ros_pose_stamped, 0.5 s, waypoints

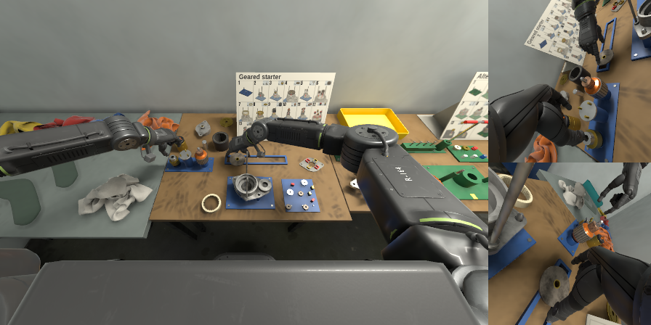R 547 30 49, 16 -1 -99, 1 100 -1, 59, tips 13 -10 103, 13 89 104, 5 36 62, -9 33 56, -18 33 51. L 508 271 141, 11 13 -99, -78 62 -1, 27, tips 13 -12 104, 13 -66 106, 5 -37 62, -8 -34 56, -18 -33 50. Base. Head 0 56. Camera 126 2 623, 56 0 -83, 0 -100 0
right_pose: {position: {x: 0.5470, y: 0.0302, z: 0.0489}, orientation: {x: 0.005, y: 0.997, z: -0.005, w: 0.081}}
right_gripper: {position: 0.0593}
right_thumb: {thumb_x: 0.0128, thumb_y: -0.0095, thumb_z: 0.1033}
right_index: {index_x: 0.0130, index_y: 0.0885, index_z: 0.1040}
right_middle: {middle_x: 0.0050, middle_y: 0.0362, middle_z: 0.0622}
right_ring: {ring_x: -0.0087, ring_y: 0.0332, ring_z: 0.0557}
right_little: {little_x: -0.0183, little_y: 0.0325, little_z: 0.0506}
left_pose: {position: {x: 0.5079, y: 0.2705, z: 0.1406}, orientation: {x: -0.433, y: 0.898, z: 0.033, w: 0.076}}
left_gripper: {position: 0.0271}
left_thumb: {thumb_x: 0.0130, thumb_y: -0.0118, thumb_z: 0.1045}
left_index: {index_x: 0.0130, index_y: -0.0663, index_z: 0.1056}
left_middle: {middle_x: 0.0050, middle_y: -0.0366, middle_z: 0.0621}
left_ring: {ring_x: -0.0084, ring_y: -0.0338, ring_z: 0.0560}
left_little: {little_x: -0.0182, little_y: -0.0327, little_z: 0.0498}
base: {forward: 0.0000, left: 0.0000, turn_left: 0.000}
head: {pan: 0.000, tilt: 0.978}

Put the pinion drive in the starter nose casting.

right_pose: {position: {x: 0.5509, y: 0.0333, z: 0.0342}, orientation: {x: 0.004, y: 0.996, z: -0.003, w: 0.089}}
right_thumb: {thumb_x: 0.0125, thumb_y: -0.0103, thumb_z: 0.1033}
right_index: {index_x: 0.0135, index_y: 0.0891, index_z: 0.1042}
right_middle: {middle_x: 0.0050, middle_y: 0.0362, middle_z: 0.0621}
right_ring: {ring_x: -0.0088, ring_y: 0.0333, ring_z: 0.0563}
right_little: {little_x: -0.0180, little_y: 0.0325, little_z: 0.0505}
left_pose: {position: {x: 0.5285, y: 0.3060, z: 0.0829}, orientation: {x: -0.497, y: 0.863, z: 0.043, w: 0.075}}
left_gripper: {position: 0.0272}
left_thumb: {thumb_x: 0.0131, thumb_y: -0.0115, thumb_z: 0.1045}
left_index: {index_x: 0.0130, index_y: -0.0662, index_z: 0.1056}
left_middle: {middle_x: 0.0050, middle_y: -0.0373, middle_z: 0.0626}
left_ring: {ring_x: -0.0084, ring_y: -0.0339, ring_z: 0.0564}
left_little: {little_x: -0.0180, little_y: -0.0327, little_z: 0.0498}
head: {pan: 0.001, tilt: 0.976}
